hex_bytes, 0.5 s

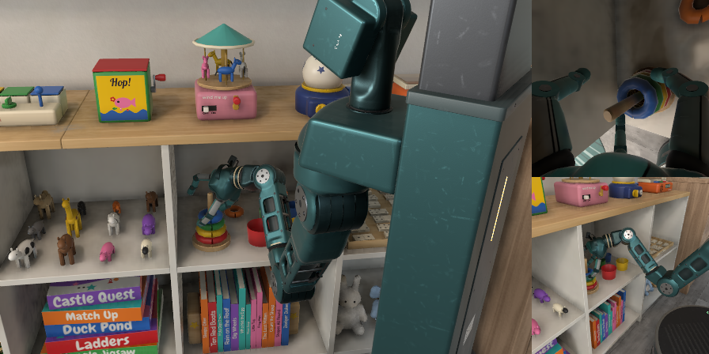R -155 669 1227, -55 78 31, 67 63 -39, 98, tips 0 -57 152, 50 29 152, -50 29 153. Camera 1208, 1 42 91, 100 -2 0

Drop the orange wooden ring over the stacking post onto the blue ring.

9598295B68068148175B180080F8007EB7F280081A7FA800
